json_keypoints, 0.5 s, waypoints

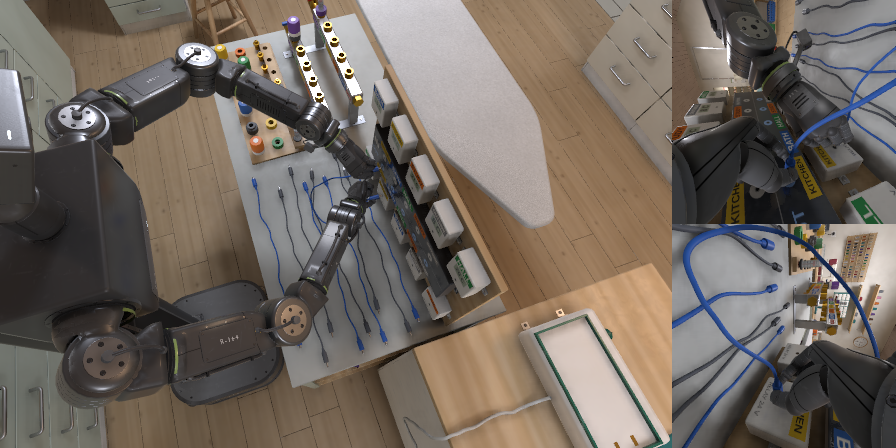R 641 105 64, 73 0 -68, -1 100 0, 2, tips 13 30 104, 14 50 105, 6 38 53, -9 36 47, -18 35 43. L 639 135 170, 73 0 -69, 0 100 0, 2, tips 12 -28 104, 14 -49 106, 6 -38 53, -8 -36 47, -18 -35 43. Base. Camera 381 -348 1046, 13 38 -92, 95 -31 0
{"right": {"points": [553.0, 105.1, 146.1, 640.7, 94.4, 64.2, 640.6, 116.3, 64.1], "thumb": [12.9, 29.6, 103.9], "index": [13.9, 50.4, 105.1], "middle": [5.8, 37.7, 52.5], "ring": [-8.6, 35.8, 46.9], "little": [-18.1, 34.7, 42.9]}, "left": {"points": [552.0, 135.0, 252.5, 639.2, 146.0, 170.1, 639.2, 123.6, 170.1], "thumb": [12.2, -28.2, 104.3], "index": [14.0, -48.6, 105.7], "middle": [5.7, -37.7, 52.6], "ring": [-8.2, -35.7, 47.1], "little": [-18.3, -34.9, 42.8]}, "base": [0.0, 0.0, 0.000]}

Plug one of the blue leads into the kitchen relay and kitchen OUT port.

{"right": {"points": [564.2, 103.9, 147.0, 651.8, 94.2, 65.0, 651.7, 114.2, 65.0], "thumb": [14.6, 40.7, 100.4], "index": [15.0, 40.4, 101.6], "middle": [5.8, 37.8, 52.5], "ring": [-8.7, 36.0, 46.6], "little": [-17.8, 34.7, 42.9]}, "left": {"points": [562.9, 135.4, 253.0, 650.1, 145.4, 170.6, 650.1, 125.4, 170.6], "thumb": [13.9, -38.2, 101.2], "index": [15.3, -38.4, 102.0], "ring": [-8.3, -35.1, 47.6], "little": [-17.7, -34.2, 43.4]}}
